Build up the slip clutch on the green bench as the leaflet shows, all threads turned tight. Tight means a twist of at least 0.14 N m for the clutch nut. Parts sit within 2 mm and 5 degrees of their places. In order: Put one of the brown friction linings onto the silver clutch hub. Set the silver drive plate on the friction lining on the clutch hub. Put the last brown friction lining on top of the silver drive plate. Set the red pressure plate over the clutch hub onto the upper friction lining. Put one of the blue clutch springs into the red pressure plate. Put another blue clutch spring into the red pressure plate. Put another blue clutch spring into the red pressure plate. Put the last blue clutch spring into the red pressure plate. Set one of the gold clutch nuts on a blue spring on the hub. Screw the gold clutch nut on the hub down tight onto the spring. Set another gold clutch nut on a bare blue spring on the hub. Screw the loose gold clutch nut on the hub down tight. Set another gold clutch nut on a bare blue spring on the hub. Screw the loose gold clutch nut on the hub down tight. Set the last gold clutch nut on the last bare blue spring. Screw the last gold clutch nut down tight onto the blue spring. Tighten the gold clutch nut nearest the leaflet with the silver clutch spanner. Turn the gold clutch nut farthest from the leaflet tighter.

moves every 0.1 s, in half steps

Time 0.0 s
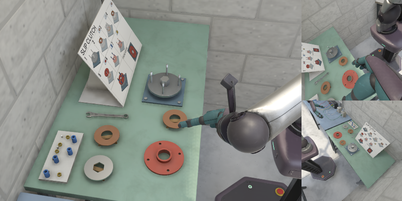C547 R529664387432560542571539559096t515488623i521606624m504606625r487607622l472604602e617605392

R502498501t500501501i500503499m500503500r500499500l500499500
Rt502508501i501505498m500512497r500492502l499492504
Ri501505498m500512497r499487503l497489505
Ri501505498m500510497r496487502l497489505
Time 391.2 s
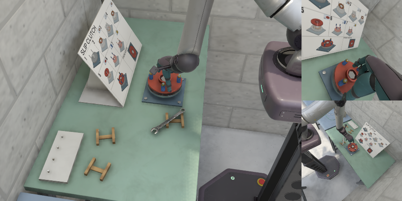C547 R512721486495599511463488592059t515496624i515596626m506544574r490540566l479539560e543590480

R511494451509484505500i500489492
R511498451509484505500i500489488
R511500451509484505500i501489483
R511506451506484504500t500499497i501490488e476524480
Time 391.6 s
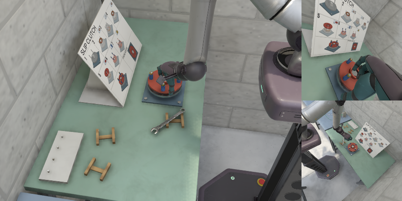C547 R513720479492599515456483588043t515505626i515582616m506544574r490540566l479539560e539592475

R509510452505486502500t500504494i501490494e476526482
R508516455500486500500t501510486i501490499
R507520457497486497500t501511483i502488500
R507526462493486494500t501510487i501495500
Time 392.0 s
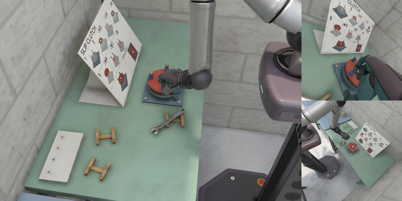C547 R514723470490598516447481583027t516514613i517568608m506544574r490540566l479539560e536596473

R506528464490488493500t501509494i501495500
R505532467490488493500t501510498
R503532468491488495500t501511500
R503534468491488495500t501509500
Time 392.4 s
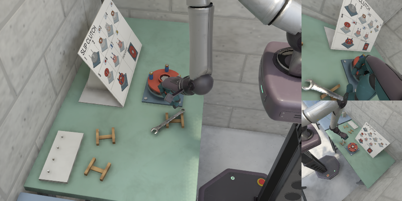C547 R515727465493599511441487580015t517524607i518564608m506544574r490540566l479539560e533600472

R504536470491488495500t500499499i500497499m500500499l500500499
R503538472493490494500t500500499i499499500m501500500
R504540476494492496500t500501500m501500500
R503542483497494497500i500501500m500500501
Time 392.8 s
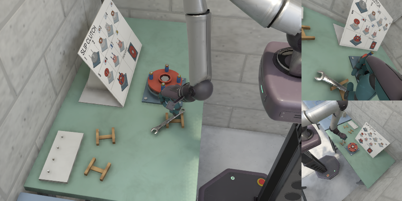C547 R515735459495600506436493576009t517528606i518562608m507543574r490540566l479539559e531605471

R504544489t500499500i500500499m499500500
R504546494t500502500i500501500
R503546497e487552501
R504546498
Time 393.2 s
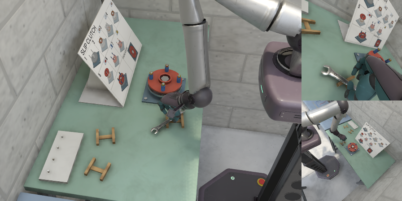C547 R515743457496600505434494575008t517530607i518563608m506544574r490540566l479539559e528613470

R502540499
R501526502
hold
hold
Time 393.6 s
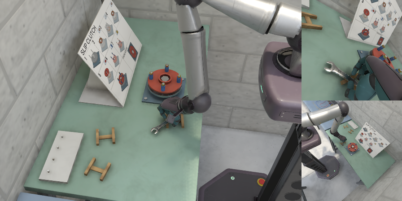C547 R515748457496600505434494575007t518531607i518563608m506543574r490540566l479539559e527619470

R503500501
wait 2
R500504500
R500510500
R500514500
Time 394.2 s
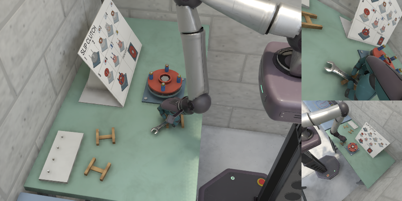C547 R515749457496600505434494575007t518531607i518563608m506543574r490540566l479539559e527620470

R501512502
R503508501
R503504501
hold
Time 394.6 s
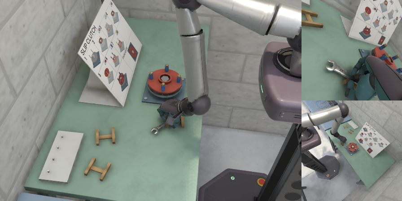C547 R515751457496600505434494575006t518532606i518563608m506543574r490540566l479539559e527621470

R501502502
R501502502
Rt500499501
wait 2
Rt500504501i500495500
hold
Ri501495500
Ri500499500
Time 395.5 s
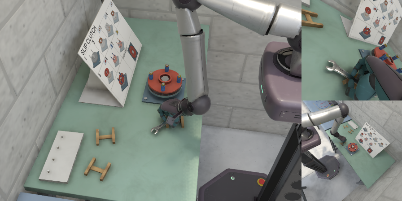C547 R515751457496600505434494575002t517535606i518560608m506543574r490540566l479539559e527621470

Rt500499500i500498499
Rt500501499i500496498m500500498r500500498l500501498
Ri501496498m500500497r500500497
Rt501502499i501496498m500500497r500500497l501500497
Rm500500497r500500497l501501498
Rt500503499m500500497r500500497l500501498
Rr500501498l500501498
hold
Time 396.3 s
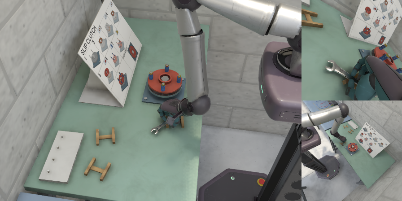C547 R515751457496600505434494575001t518535605i519559607m506543569r490540561l479540555e527621470

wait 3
Ri500496499m500501499r500501499
hold
hold
R503498501
R503496501
R503490501
R503486501
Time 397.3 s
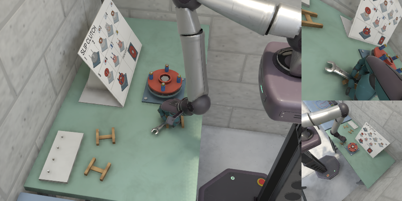C547 R515750457496600505434494575002t517534606i518558608m506544567r490542560l479540554e527621470

R502480499
R502478499t501505498i501495497m500500499r499500499l500500499
R502474499t501506498i501494497m500500498r499501498l500501498
R501474502
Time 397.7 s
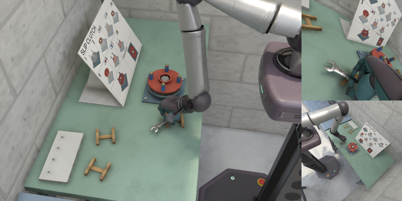C547 R515746457496600505434494575001t518535606i518558608m506544566r490542559l478541553e527618470

R503476501m500500497r500501498l500501498
R503482501
hold
Rm500501499r500501498l500500499
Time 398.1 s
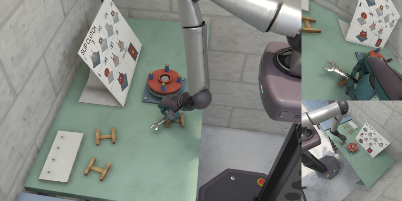C547 R515744457496600505434494575001t518535606i518558608m506544563r490543557l478542551e528614470

hold
hold
R503474501501498502500
R503448503501496502500e516456506
R502418505503494503500
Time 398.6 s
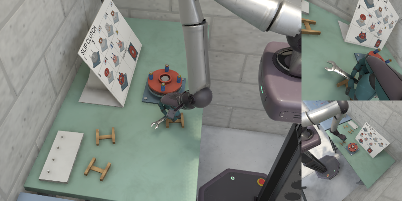C547 R515740457495600505434493575002t518535606i518558608m506545563r490543556l478542551e529611470

R503404512503492503500
R504400527504490505500
R503408545504486505500
R502430572506478504500
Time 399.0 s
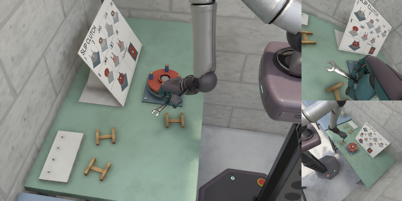C547 R515724461493599507430490570002t518535606i518558608m506545563r490543556l478542551e536594472

R500452592506470504500e568442557
R501472607506468504500e570462571
R501482614505468502500e572472575
R500486615505468502500
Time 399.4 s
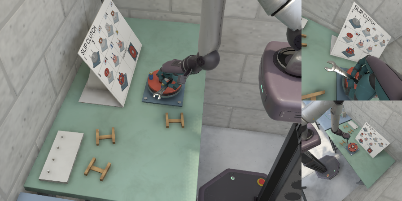C547 R514718478490599509419486556002t518535606i518558608m506545563r490543556l478542551e547586482

R500488615505468502500
R499490613503468503500
R501496614501468502500
R500500615497466497500
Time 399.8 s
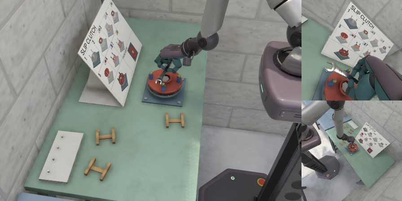C547 R514717495487599509411484542002t518535606i518558608m506545563r490543556l478542551e561584494

R500506615493464494500
R500508610492464493500
R502510605491464491500e664570608
R502510591494468492500
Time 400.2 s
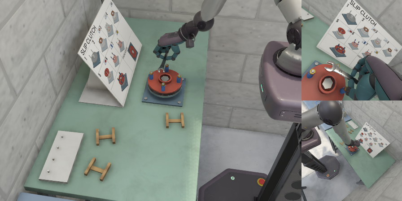C547 R513719515490600501403490520002t518535606i518558608m506545563r490543556l478542551e581589509

R502508581495474494500
R500502572498480496500t501504498i501496498e701682575
R500498572499482498500m500499502r500499502l501500501e659682544
R501502570497480497500e599666519
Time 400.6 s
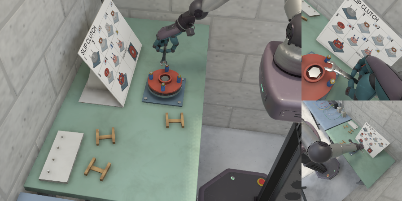C547 R513720529494600498400494507002t518535606i518558608m506545563r490543556l478542551e613616524

R500512562494476496500m500499502r500499502l501499502
R498528549494480496500t500505497i501495497
R500540538
R501542522t500507497i501493497m500501499r500501499l500501499
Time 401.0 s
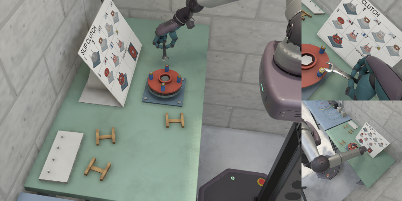C547 R513724538497600494400497496001t518535606i519558608m506544565r490542558l479541553e620637524

R500538509
R501524502
R501512497
Rm500500499r500500499l500500499
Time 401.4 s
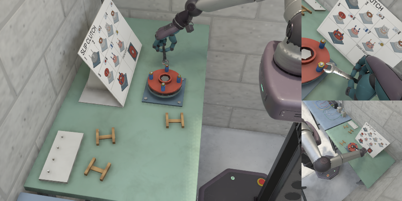C547 R513730540497600494400497495002t518535607i518558608m506545564r490543557l478542552e618641524

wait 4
R501496497
hold
hold
hold
R498500496497498497500
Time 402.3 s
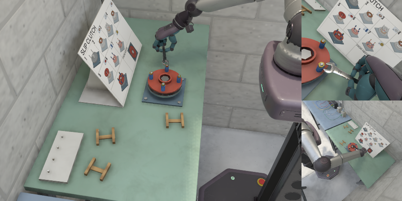C547 R513729540497600494400497495002t518535607i518558608m506545563r490543556l478542551e618641524

R498502495493496494500
R496504495489496494500
R496504495489496494500
R496504495489496494500
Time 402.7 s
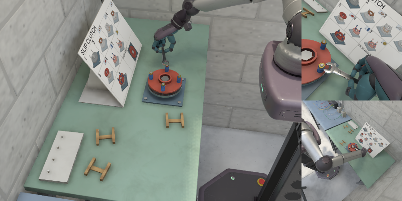C547 R512730539500599489400499493002t518535607i518558608m506545563r490543556l478542551e616643524

R497504493490496493500
R498502495
R498500496497498497500
hold
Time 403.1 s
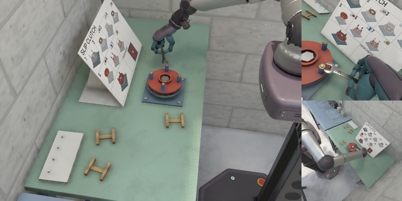C547 R512731539504599484400502491002t518535607i518558608m506545563r490543556l478542551e613644524

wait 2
R504498498
R504500498
R505500498
hold
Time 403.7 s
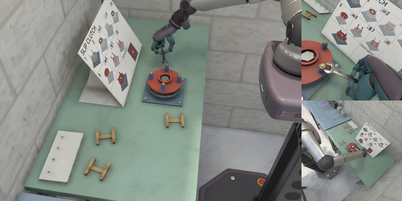C547 R512731539504599484400502491002t518535607i518558608m506545563r490543556l478542551e613645524

R505498496
R502498495
R502498495
hold
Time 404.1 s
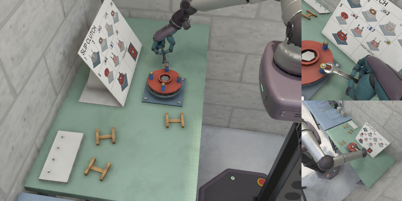C547 R512731538504599484400502491002t518535607i518558608m506545563r490543556l478542551e613644524

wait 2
R501498497501500502500
R501498497502500504500
R500498496
hold
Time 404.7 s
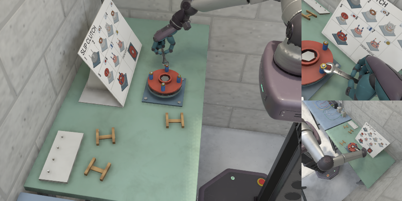C547 R512731538502599485400501491002t518535607i518558608m506545563r490543556l478542551e614645524

R502496495
R504498494e508502498
R504498494e508500498
R503498492e508500498
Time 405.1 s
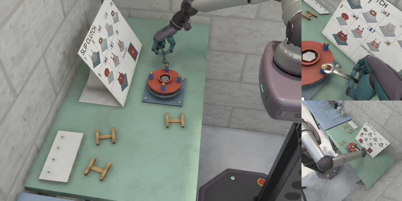C547 R512731537502599485400501491002t517534607i518558608m506545563r490543556l478542551e615645524

R503498492e506498499
R505498491e506496499
Re506498499
R504498494
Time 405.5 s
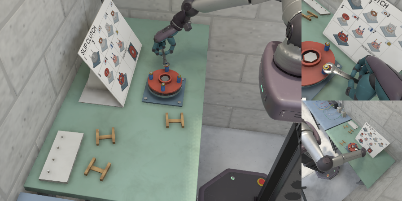C547 R513731536502599485400501491002t517534607i518558608m506545563r490543556l478542551e615645524

R503498492
hold
hold
R503498497t502507495i501494497m500500499
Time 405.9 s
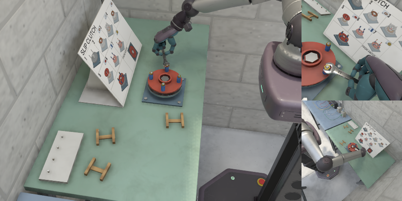C547 R513731536502599485400501491002t517535607i518558608m506545563r490543556l478542551e616644524

hold
hold
hold
R501498497
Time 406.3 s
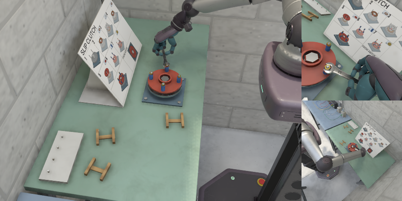C547 R513731536502599485400501491002t518534606i518558608m506545562r490543556l478542551e616644524

R501498497502502499500
R505498498502508499500
R513498499500516500500
R517498499501520502500
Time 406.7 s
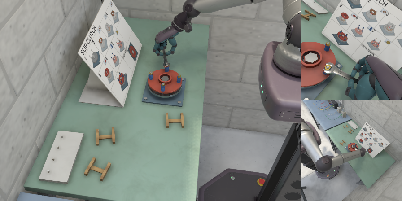C547 R514731536502599485400501495002t518534606i518558608m506545562r490543556l478542551e616643524

R517496499501522502500
R516498497500522500500
R517498499500524500500e507468501
R519500498500524500500t501506498e509468500
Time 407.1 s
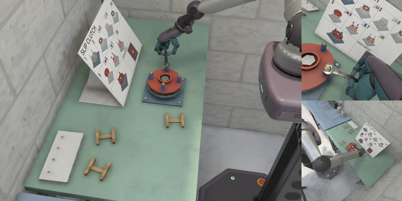C547 R516731536499599485401501510001t518536605i518559609m506545562r490543556l478542551e619638525

R501498497500500500500e502502499
Re494514501
hold
hold
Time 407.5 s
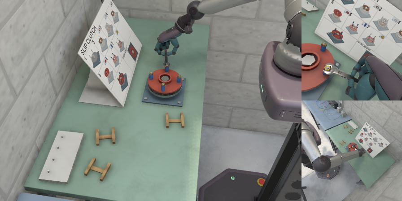C547 R516731536500599485400501509001t518536606i518559609m506545562r490543556l478542551e618638525

hold
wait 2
R504498498
R505498498500504500500
R508498498500508500500
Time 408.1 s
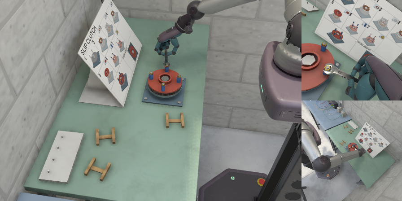C547 R516731536500599485400501508001t518536606i518559609m506545562r490543556l478542551e619638525

R508498498501510502500
R508498498501508502500t500505498i501492495
R510498498500508500500
R510498498500508500500
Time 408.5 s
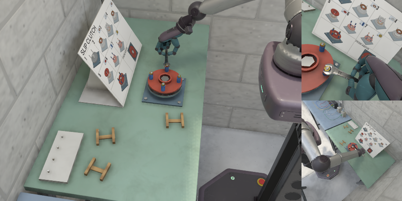C547 R516731536498599485401500514001t518536606i518560609m506545562r490543556l478542551e619635525

R510498498502510499500
R501498497500498500500
hold
hold
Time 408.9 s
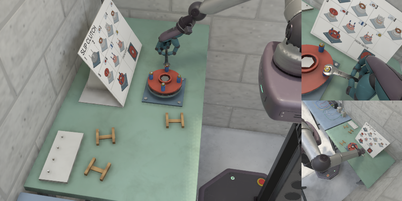C547 R516731536498599485401501516001t518537606i518560609m506545562r490543556l478542551e618634525

hold
hold
hold
R502498499501492502500
R499498498501486502500
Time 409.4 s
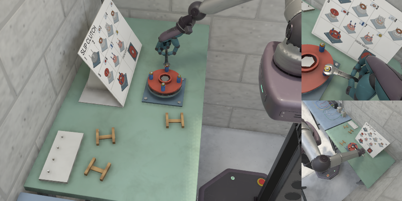C547 R516731536499599485401501513001t518537606i518560609m506545562r490543556l478542551e619635525

R497498499501482502500t501503498i502491494
R497496497500482500500
R498496496500486500500
hold
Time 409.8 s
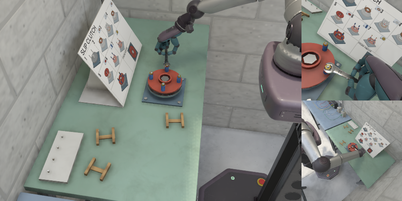C547 R516731536500599485400500503002t519535606i518559608m506545562r490543556l478542551e619640524

R501496497
R501496497
hold
hold
